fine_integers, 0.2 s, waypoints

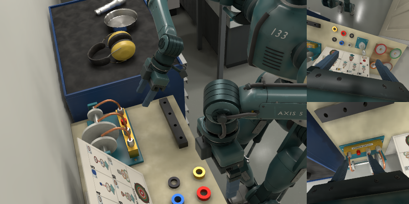R 481 -117 155, 53 -2 -85, 4 100 0, 60. L 442 344 339, 0 0 -100, 0 100 0, 110. Base. Camera 653 725 997, -16 -68 -71, -94 33 -10
48142,-11748,15469,471,25840,-133,6019,44152,34442,33888,0,31412,4,11000,0,0,0

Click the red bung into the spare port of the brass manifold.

done
